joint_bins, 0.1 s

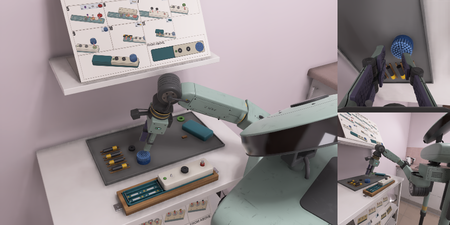R joints 77 104 -56 116 -73 97 -4, 648 -87 943, 33 6 -94, -74 64 -22, 28. Torso joints 495. Base. Camera 38 475 1611, 56 -62 -55, -73 -68 1

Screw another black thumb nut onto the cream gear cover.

125 123 127 127 119 124 91 60 128 128 128 128
